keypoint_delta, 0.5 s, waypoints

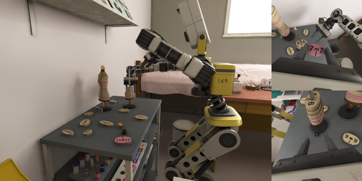R -37 298 1266, 5 71 -71, -100 0 -7, 51. L 63 102 1179, -51 71 49, 69 0 72, 57. Base. Camera 391, 0 23 97, 100 0 0

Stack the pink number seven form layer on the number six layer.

R500500500500501500500501500 L440466510442499459493499436 B500500500
